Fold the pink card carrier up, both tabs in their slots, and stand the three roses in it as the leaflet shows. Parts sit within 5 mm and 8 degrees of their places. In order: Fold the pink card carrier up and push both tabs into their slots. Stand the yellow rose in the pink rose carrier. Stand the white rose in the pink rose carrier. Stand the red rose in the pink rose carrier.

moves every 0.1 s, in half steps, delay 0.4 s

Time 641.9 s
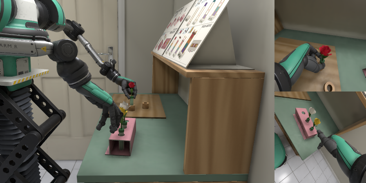C514 R472557383487599493586515549000t564596580i521563625m498593617r487590622l468588610e390494324 L496572517526574438408500461007t515472624i516443625m506456568r491459561l479460555e406487576

L500458500
L500474500m500499498r500499499l500499499
hold
hold
Lt502485496r500498499
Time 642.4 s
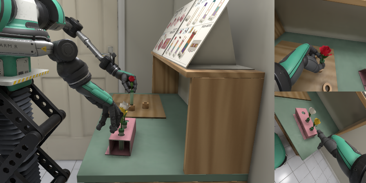C514 R472557383487599493586515549000t564596580i521563625m498593617r487590622l468588610e390494324 L495562517526574438408500461008t515472624i516443625m506456565r490459557l479460552e403482578

L499498496
L499492475500502500500
L497484449
L496482422500504500500
L494482401
L494484393500504500500
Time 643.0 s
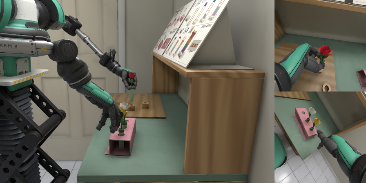C514 R472557383487599493586515549000t564596580i521563625m498593617r487590622l468588610e390494324 L495559516526574438408500461008t515472624i516443625m506455563r490457556l478459551e402480578

L493486390500504500500
L493490390500504500500e558554470
L495494391500504500500e562556461
L495496391e563560453
L492498392500504500500e561562444
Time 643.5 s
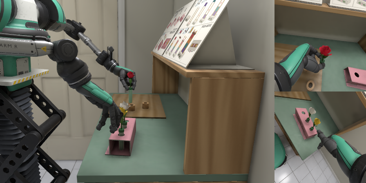C514 R472557383487599493586515549000t564596580i521563625m498593617r487590622l468588610e390494324 L494555495524574437407499463008t515472624i516443625m506455563r490457556l478459551e409488576

L493502397e558560439
L495508403501504498500e551554435
L496512424e538540446
L497512449500502500500
L498508477
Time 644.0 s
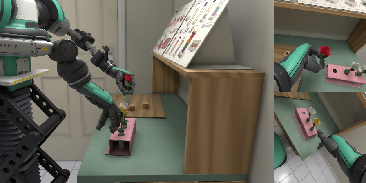C514 R472557383487599493586515549000t564596580i521563625m498593617r487590622l468588610e390494324 L492554466522574437406499467008t515472624i516443625m506455563r490457556l478459551e425503564

L498502493
hold
hold
hold
L501508496499500498500
